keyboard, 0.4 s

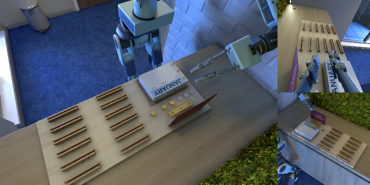R 233 428 320, -85 47 -24, -46 -43 78, 26. Base. Camera 687, 2 87 49, 100 -3 0

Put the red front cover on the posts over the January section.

> d34 f22 s34 k14 e1 l8
